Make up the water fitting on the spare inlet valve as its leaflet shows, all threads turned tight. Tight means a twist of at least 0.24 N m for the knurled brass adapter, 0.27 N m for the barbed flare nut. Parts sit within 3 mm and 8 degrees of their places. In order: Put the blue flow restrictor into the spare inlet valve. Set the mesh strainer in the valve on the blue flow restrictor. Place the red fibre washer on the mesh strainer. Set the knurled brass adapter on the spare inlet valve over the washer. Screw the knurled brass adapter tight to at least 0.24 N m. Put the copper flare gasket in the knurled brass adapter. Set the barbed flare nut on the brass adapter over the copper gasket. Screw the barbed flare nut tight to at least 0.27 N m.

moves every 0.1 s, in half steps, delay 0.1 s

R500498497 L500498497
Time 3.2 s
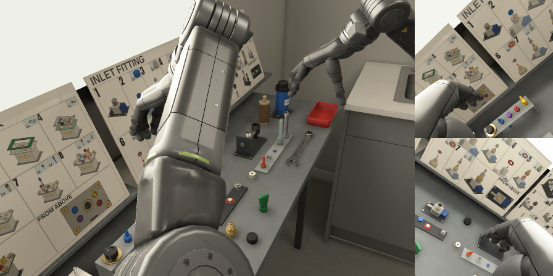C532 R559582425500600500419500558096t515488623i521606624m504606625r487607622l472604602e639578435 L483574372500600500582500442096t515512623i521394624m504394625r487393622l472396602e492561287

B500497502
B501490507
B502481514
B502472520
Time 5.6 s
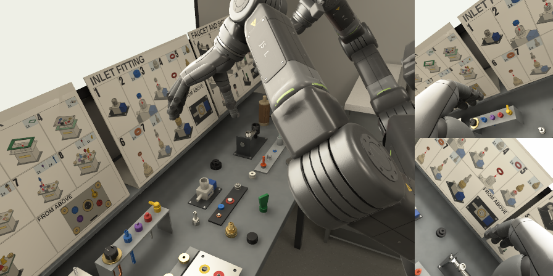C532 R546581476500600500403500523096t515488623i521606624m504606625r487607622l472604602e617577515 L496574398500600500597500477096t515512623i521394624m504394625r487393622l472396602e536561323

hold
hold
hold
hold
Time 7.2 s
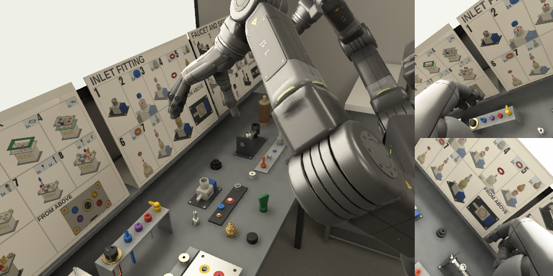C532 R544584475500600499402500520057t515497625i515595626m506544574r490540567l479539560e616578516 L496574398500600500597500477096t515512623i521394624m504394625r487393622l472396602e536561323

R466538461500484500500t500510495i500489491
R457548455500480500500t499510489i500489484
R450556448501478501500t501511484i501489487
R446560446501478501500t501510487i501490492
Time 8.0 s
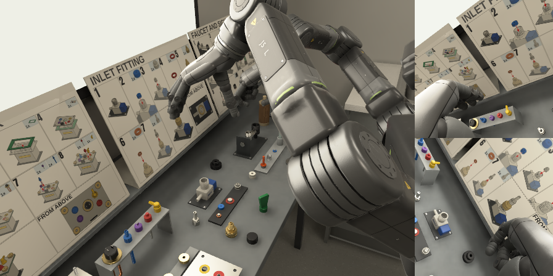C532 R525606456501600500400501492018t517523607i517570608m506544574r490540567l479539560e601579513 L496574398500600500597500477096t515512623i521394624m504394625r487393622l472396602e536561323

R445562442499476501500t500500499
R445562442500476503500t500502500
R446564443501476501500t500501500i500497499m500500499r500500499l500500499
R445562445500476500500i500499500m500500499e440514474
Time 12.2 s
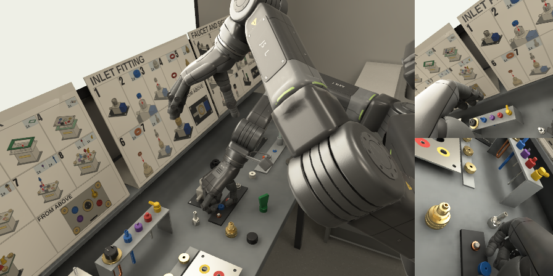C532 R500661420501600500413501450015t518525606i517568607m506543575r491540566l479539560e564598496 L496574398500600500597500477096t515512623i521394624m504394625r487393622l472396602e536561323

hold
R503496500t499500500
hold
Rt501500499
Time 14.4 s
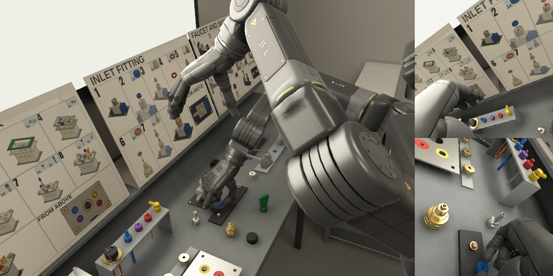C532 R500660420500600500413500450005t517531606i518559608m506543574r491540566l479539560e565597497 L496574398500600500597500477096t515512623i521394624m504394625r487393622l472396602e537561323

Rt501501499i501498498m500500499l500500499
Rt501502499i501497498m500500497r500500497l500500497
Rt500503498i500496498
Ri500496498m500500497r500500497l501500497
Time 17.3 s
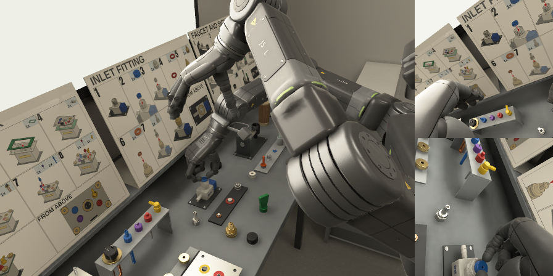C532 R489647435500600500410500456004t518532607i518560608m506543566r490541559l479541554e568595500 L496574398500600500597500477096t515512623i521394624m504394625r487393622l472396602e537561323

hold
hold
Rt499501499i500498499
Rt501500500i500499500
Rt500499500i500501500
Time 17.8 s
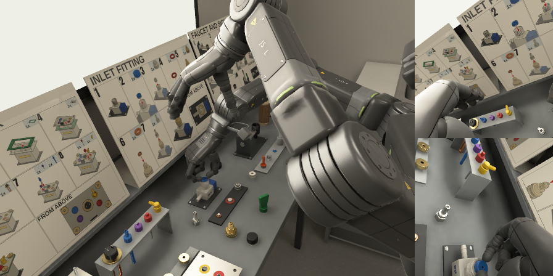C532 R489647435500600500410500456004t518532607i518560608m506543566r490541559l479541554e568595500 L496574398500600500597500477096t515512623i521394624m504394625r487393622l472396602e537561323

Rt500498500i500502500
Rt500497500i500503500
Rt500499500i500503500m500500504r500500502l500500502
Rm500500506
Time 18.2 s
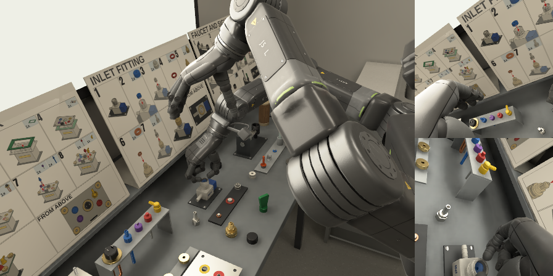C532 R489647435500600500410500456008t518529607i518563608m506543567r490541559l478541554e568595500 L496574398500600500597500477096t515512623i521394624m504394625r487393622l472396602e537561323

Rm500500506
Rr500500502l500500502
Rm500500502
Rr500500502l500500502
Rr500500502
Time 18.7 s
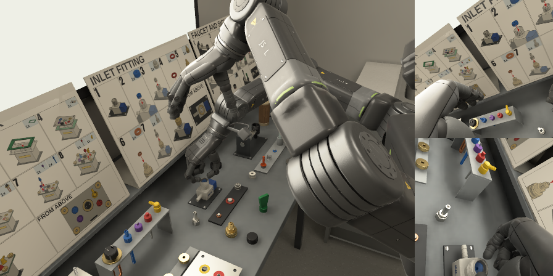C532 R489647435500600500410500456008t518530607i518564608m506543574r490541563l478540558e568595500 L496574398500600500597500477096t515512623i521394624m504394625r487393622l472396602e537561323

Rr500500502
R504496499t499498499i499502499r500500502
R511486500t499495500i499505499r500500502l501499501e506490503
R521478502500498500500e514484509
R542480507500496500500
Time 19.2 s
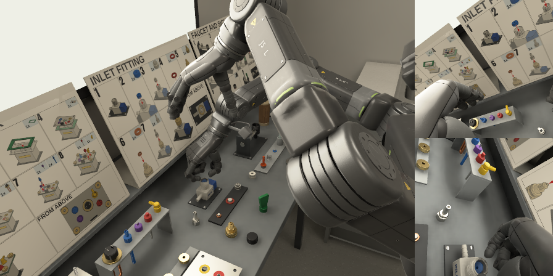C532 R491645435500600500410500456015t517526607i517568607m506543574r490541566l479540559e570594500 L495574398500600500597500477096t515512623i521394624m504394625r487393622l472396602e536561323

R566488512500496500500l500499501
R589502518500494500500
R596512520500494500500
R582526516499494499500
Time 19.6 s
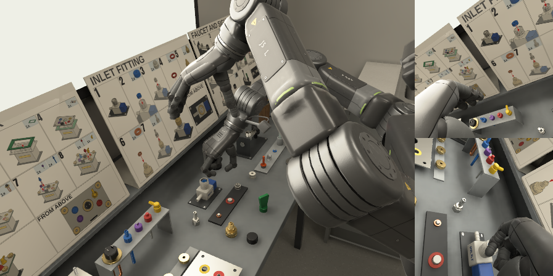C532 R506645439499600500412500453016t517525607i517569607m506543574r490541566l478539560e580594509 L496574398500600500597500477096t515512623i521394624m504394625r487393622l472396602e537561323

R559538510501494499500
R532542505
R514536500
R504520499e500502503
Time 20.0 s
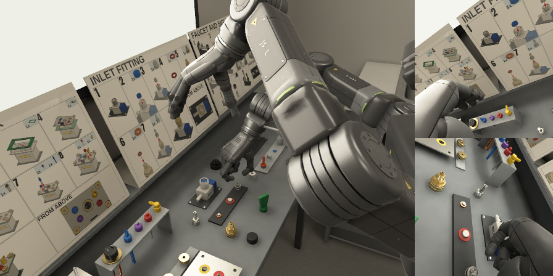C532 R514653441500600501413500451016t517525607i517569607m506543574r490541566l478539560e585598513 L496574398500600500597500477096t515512623i521394624m504394625r487393622l472396602e536561323

hold
hold
hold
hold
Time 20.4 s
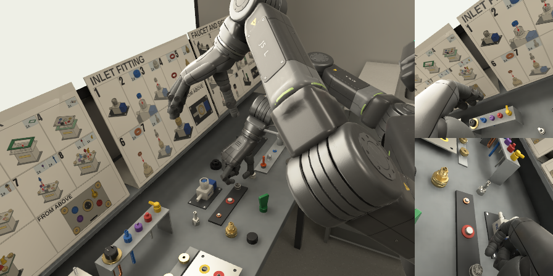C532 R514654441500600501413500451016t517525607i517569607m506543574r490541566l478539560e585597513 L496574398500600500597500477096t515512623i521394624m504394625r487393622l472396602e537561324

R497510500
R494522503500498500500
R496526501
R499520501
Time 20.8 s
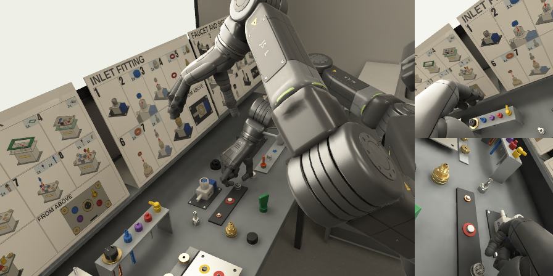C532 R513657441500600501413500450016t517525607i517569607m506543574r490541566l478539560e585599513 L496574398500600500597500477096t515512623i521394624m504394625r487393622l472396602e536562324

R501512499
hold
hold
hold
Rt501505499i501495500
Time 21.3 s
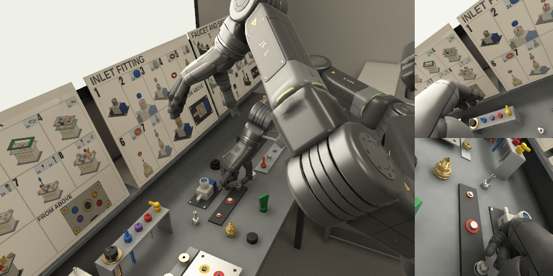C532 R513659441500600501413500450016t517525607i517569607m506543574r490541566l478539560e584600513 L496574398500600500597500477096t515512623i521394624m504394625r487393622l472396602e536561324

hold
Rt500504500i500495500
Rt500502500i500495500
hold
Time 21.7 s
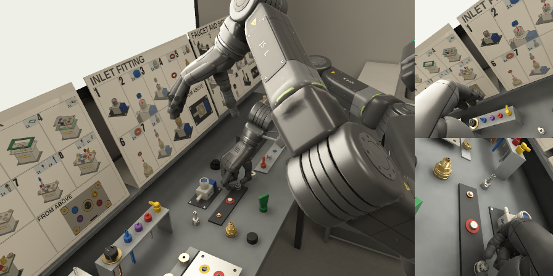C532 R513659441500600501413500450008t518530606i518562608m506543574r490541566l478539560e584600513 L496574398500600500597500477096t515512623i521394624m504394625r487393622l472396602e536561324

Rt500502500i501495500
Rt500503500i501495500
Rt500503500i501495500
Rt500501499i500498499r500500499l501500499
Rt500502498i500498498m500500497r500500497l501501498
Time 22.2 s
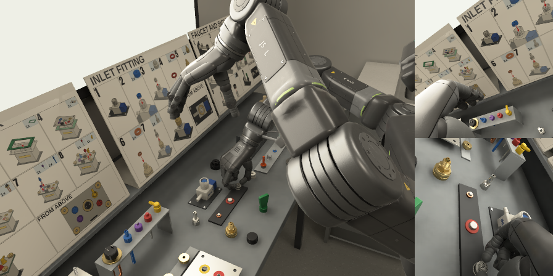C532 R513659441500600501413500450005t517531607i519559609m506543574r490541566l478539560e584600513 L496574398500600500597500477096t515512623i521394624m504394625r487393622l472396602e536561324

Rl501500497
Rt501504498i501495498m500500497r500500497
R501492499m500500497r500500497l500500498
R501482499
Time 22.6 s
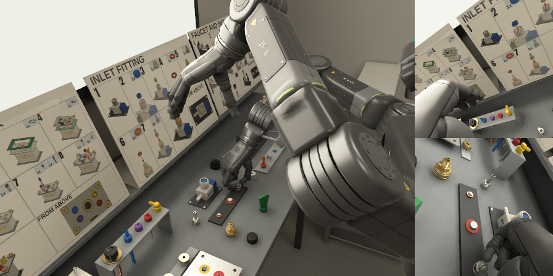C532 R513659441500600501413500450004t518532607i518559609m506543570r490540563l479539557e584600513 L496574398500600500597500477096t515512623i521394624m504394625r487393622l472396602e536562324

R497466497500502500500t500504498m500500497r500501497l500501498
R492454494
R475444491500504500500
R454440486500506500500
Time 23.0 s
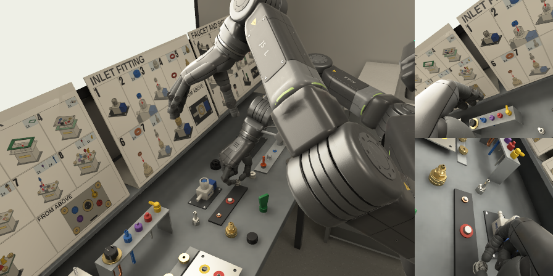C532 R512653441500600500413500451004t518532607i518559609m506543567r490541560l479540554e583597512 L496574398500600500597500477096t515512623i521394624m504394625r487393622l472396602e536561324

R434444480500506500500e454472463
R420454477500506500500e446474455
R419468478e443484452
R427482481500504500500e450494456
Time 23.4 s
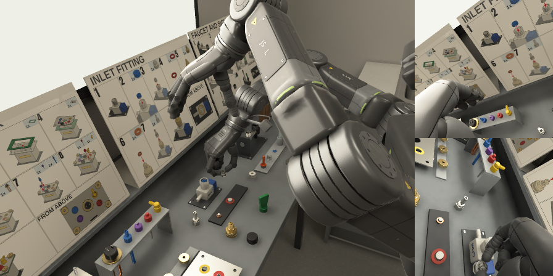C532 R498643437500600500411501454004t518532607i518559609m506543567r490541559l479540554e573592503 L496574398500600500597500477096t515512623i521394624m504394625r487393622l472396602e536561323

R448496486
R473510492
R492514497500502503500
hold
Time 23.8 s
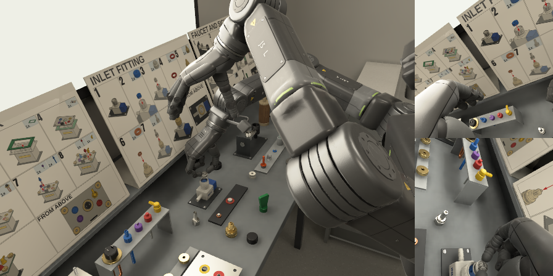C532 R488643435501600500410501455004t518532607i518559609m506543567r490541559l479540554e568593499 L495574398500600500597500477096t515512623i521394624m504394625r487393622l472396602e537561323

hold
hold
hold
R501500499
R503502500
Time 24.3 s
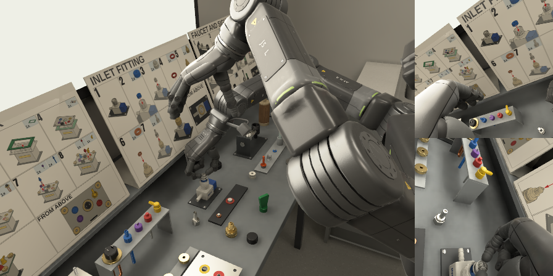C532 R488644435500600500410500456004t518532607i518559609m506543567r490541559l479540554e568593499 L496574398500600500597500477096t515512623i521394624m504394625r487393622l472396602e537561323

R503504500
R503506500
R503508500
R503508500
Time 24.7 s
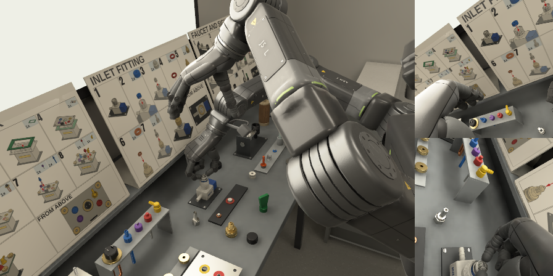C532 R489645435500600500410500456004t518532607i518559609m506543567r490541559l479540554e568594499 L496574398500600500597500477096t515512623i521394624m504394625r487393622l472396602e537561323

R501506499
R501504499t500503499i501494497m500501499l500501499
hold
hold
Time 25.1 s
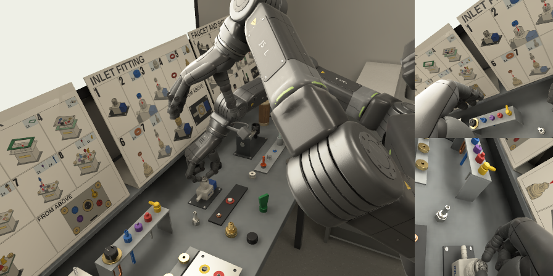C532 R489647435500600500410500456005t518532607i518559609m506544566r490541559l478541554e568594499 L496574398500600500597500477096t515512623i521394624m504394625r487393622l472396602e537561323

hold
Rt500502499i500497499
Rt500500499i500501500
Rt500499500
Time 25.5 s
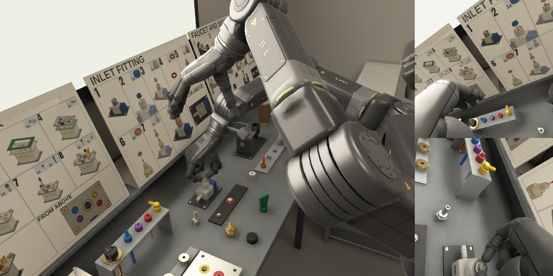C532 R489647435500600500410500456005t518532608i518559609m506544566r490541559l478541553e568594499 L496574398500600500597500477096t515512623i521394624m504394625r487393622l472396602e537561323

Rt500498500i500502500
Rt500496500i500506500m500500502r500500501l500499501
Ri499506499m500499505r500499504
Rm500500505r500499505l500500502
